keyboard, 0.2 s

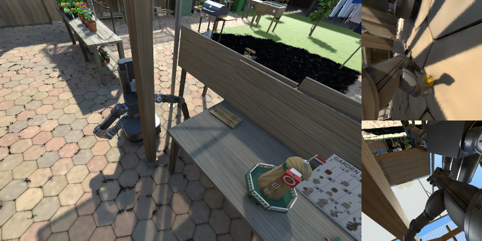R -362 1026 878, 72 -68 -15, 22 2 98, 81, tips 13 -31 89, 18 110 90, 3 111 91, -10 111 88, -26 106 69. L 205 1645 1309, 28 87 -42, 83 0 56, 24, tips 12 -14 104, 13 -65 105, 5 -37 62, -8 -34 55, -18 -33 50. Base. Camera 1675, 8 73 67, 99 -10 0

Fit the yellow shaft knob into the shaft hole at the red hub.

L> d1 f6 s1 x1
